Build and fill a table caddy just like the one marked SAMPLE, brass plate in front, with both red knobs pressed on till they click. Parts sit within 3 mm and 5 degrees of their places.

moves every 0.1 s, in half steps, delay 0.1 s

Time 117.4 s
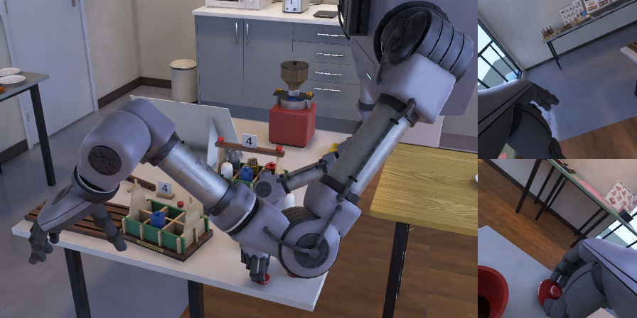C525 R513728543500600500463500407026t515526624i522568625m505567625r489540566l473538560e583633557 L437615420509598516598493484096t515512623i526395624m505394625r484394622l460398603e522612416

Rt500499500i500501500m500496500
R500502500m500496501
Rm500496501
Rm500496500
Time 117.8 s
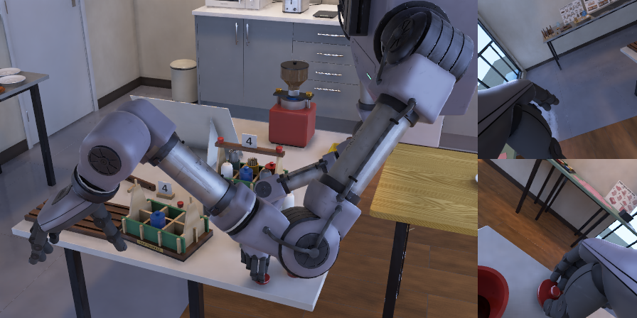C525 R513728543500600500463500407024t515526624i522568625m505561625r489540566l473538560e583633557 L437615420509598516598493484096t515512623i526395624m505394625r484394622l460398603e522612416

Rm500495500
Ri500501500m500495500
hold
Rt500501500m500501500
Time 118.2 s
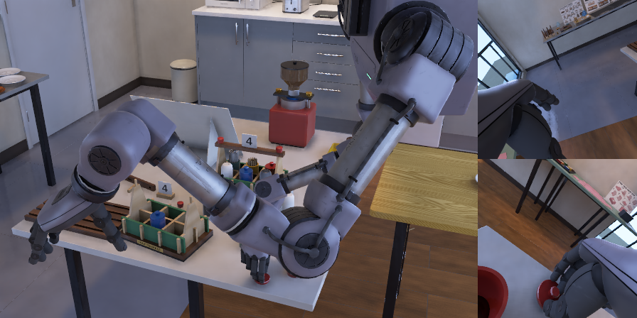C525 R513728542500600500463500407022t515525624i522569625m505555625r489540566l473538560e583633557 L437615420509598516598493484096t515512623i526395624m505394625r484394622l460398603e522612416

Rt500506499i500498500m500500499r500500499l500500499
Rt501510498i500496499m500498498r500500497l500500497
Rt501510498i500495499m500496499
R500498500t501506499i500498500m500497500r500500497
R503478499t500506499i500497500m500497499r500500497l500500498
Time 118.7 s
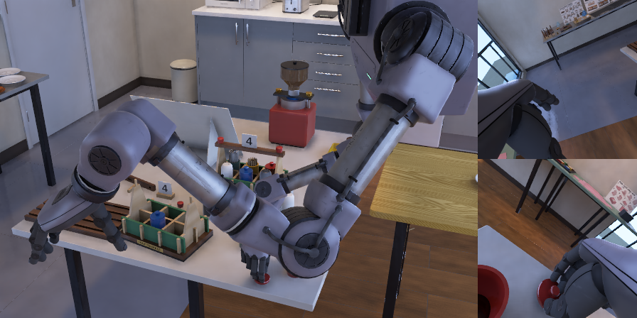C525 R513728543500600500463500407019t515528624i522567625m505556625r489540564l473538557e583633557 L437615420509598516598493484096t515512623i526395624m505394625r484394622l460398603e522612416

R506452501t500504499i500498500m500497499l500500498
R520430506t500505499i500497499m500497499r500500497l500500498
R537420512t500496502i500501501m500502502r500500505l500500504
R557420520t499498502i500498501m500499502
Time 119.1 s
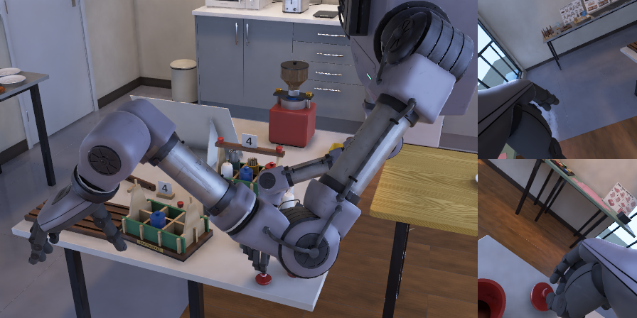C525 R515719543500600500463500407007t516536622i522563624m505552623r489540561l473538555e590631557 L437615420509598516598493484096t515512623i526395624m505394625r484394622l460398603e522612416

R570434525t499500502l500500504
R558460519t500504500i500495500m500497500
R527488509t500506500i499494500
Rt500506500
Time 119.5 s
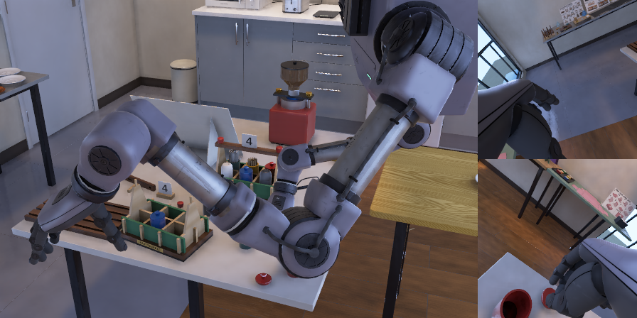C525 R528706548500600500463500407006t515535625i522561625m505551625r489540566l473538560e606625561 L437615420509598516598493484096t515512623i526395624m505394625r484394622l460398603e522612416

Ri499494500
Rt500505500i499494500
R498500499t500499500i500498500m500504500
R487496495t500495500i500504500m500508500
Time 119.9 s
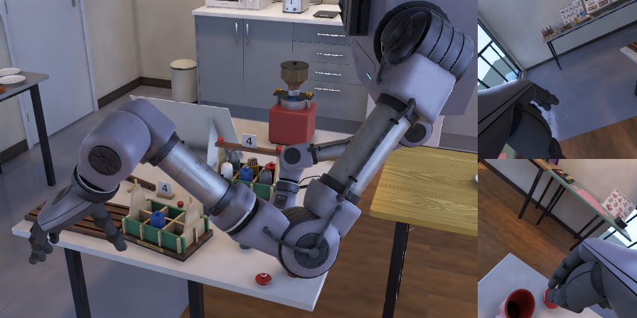C525 R528706548500600500463500407000t515541625i521555626m505551625r489540566l473538560e607625562 L437615420509598516598493484096t515512623i526395624m505394625r484394622l460398603e522612416

R471494492t500491500i501509500m500510500
R451512486t500489500i501511500m500511500
R438538481t500490500i501510500m500510500
R438556481
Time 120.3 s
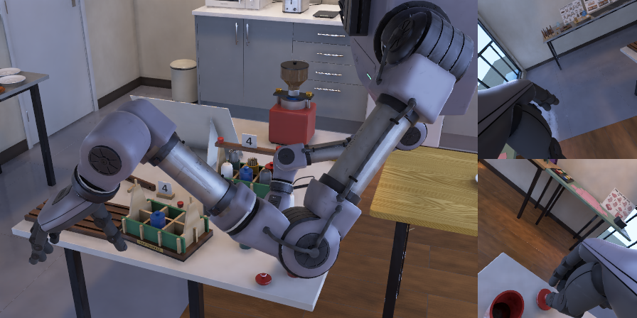C525 R522706546500600500463500407013t515533625i522561626m505561625r489540566l473538560e601628559 L437615420509598516598493484096t515512623i526395624m505394625r484394622l460398603e522612416

R449562485
R471554492
R488540496
R497522501
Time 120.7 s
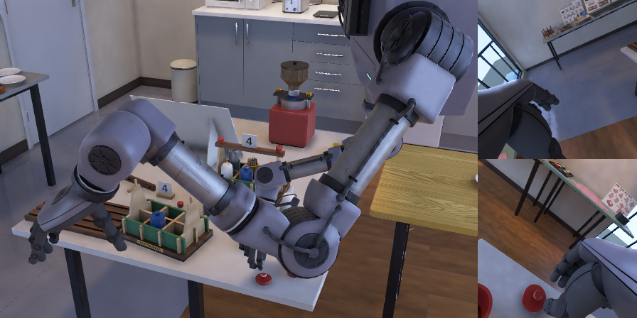C525 R511719543500600500463500407025t515527625i522567626m505567625r489540566l473538560e587632557 L437615420509598516598494484096t515512623i526395624m505394625r484394622l460398603e522612416

hold
hold
hold
R511512497
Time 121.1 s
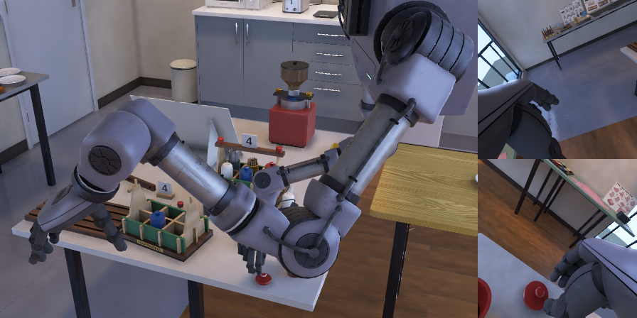C525 R511721543500600500463500407026t515527625i522567626m505567625r489540566l473538560e585632557 L437615420509598516598493484096t515512623i526395624m505394625r484394622l460398603e522612416

R522524493
R519532494
R510532498
R502520501
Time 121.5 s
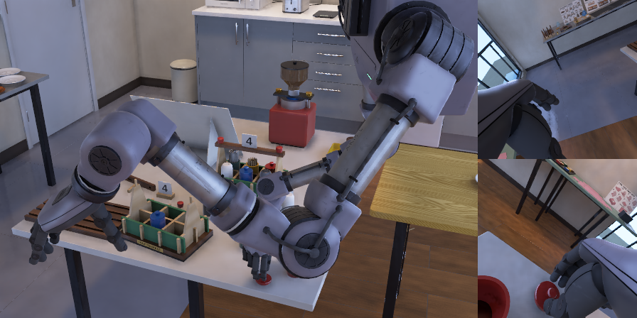C525 R514727542500600500463500407026t515527625i522567626m505567625r489540566l473538560e585632556 L437615420509598516598493484096t515512623i526395624m505394625r484394622l460398603e522612416

hold
hold
Rt500503500i500497500m500499501
Rt500507500i499494500m500496501
Ri500498499m500495500
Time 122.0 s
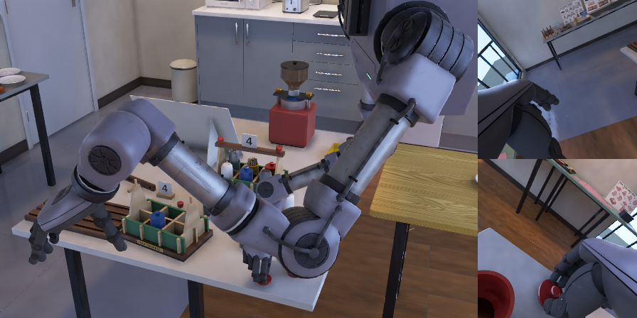C525 R514728542500600500463500407024t515527625i522567626m505567625r489540566l473538560e584632556 L437615420509598516598493484096t515512623i526395624m505394625r484394622l460398603e522612416

Rt500501499i500499499m500494499
Rm500494499
Rm500495500
Rm500496500
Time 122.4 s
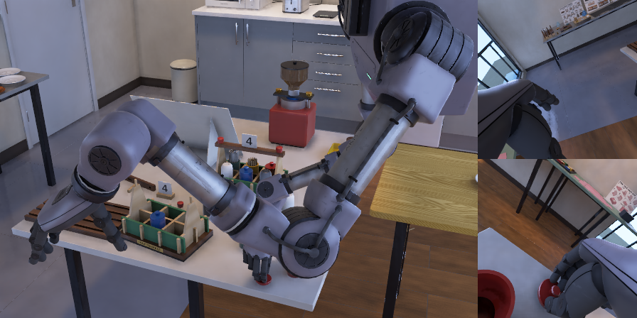C525 R514728542500600500463500407018t515530624i522565625m505560625r489540566l473538560e584632556 L437615420509598516598493484096t515512623i526395624m505394625r484394622l460398603e522612416

Rm500501500
Rt501505499i500499500m500499499r500500499l500500499
Rt501509498i500496499m500497498r500500497l500500497
R500498500t501511498i500495499m500495498
R502478501t501508498r500500497
R504454500i500497499m500495498r500500497l500500498
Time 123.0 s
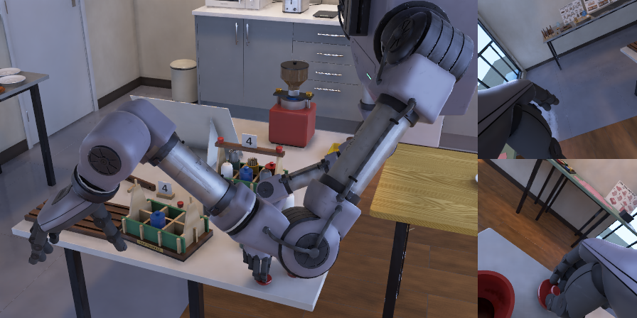C525 R514728542500600500463500407011t516534623i522562624m505558624r489540564l473538557e584632556 L437615420509598516598493484096t515512623i526395624m505394625r484394622l460398603e522612416

R520432506m500494498l500500498
R536420514t499506499i500498500m500493498r500500497l500500498
R553420523r500500497l500500498
R567434528t499507498l500501498
